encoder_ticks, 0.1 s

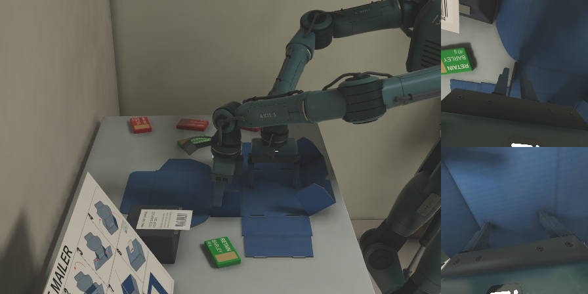R joints 83 -2 -114 63 94 -67 -23, 486 39 15, 0 -2 -100, 100 -2 0, 99. L joints 85 18 -109 50 95 -64 30, 630 169 56, 15 -1 -99, -5 -100 1, 24. Torso joints 415. Base. Camera 650 1466 850, -2 -89 -45, -100 3 -1
2993,2021,749,2764,3121,1290,1788,99,3010,2252,812,2622,3130,1323,2394,24,415,0,0,2048

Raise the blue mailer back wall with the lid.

2982,2016,741,2757,3113,1299,1791,100,3008,2248,815,2610,3134,1321,2385,22,414,0,0,2048
